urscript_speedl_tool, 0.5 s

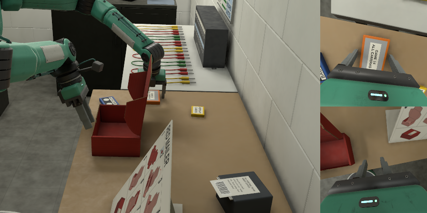R -181 589 1096, 38 92 -13, 1 -14 -99, 40. L -11 755 1661, -1 96 26, 100 0 2, 93. Base. Camera 773, 2 44 90, 100 -4 0

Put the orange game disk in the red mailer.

speedl(in_tool([0.000, 0.000, 0.000, 0.00, 0.00, 0.00]), a=5) # right
rq_move(162) # right
speedl(in_tool([0.001, 0.000, 0.001, 0.01, 0.00, 0.00]), a=5) # left
rq_move(61) # left
set_base([0.000, 0.000, 0.000])
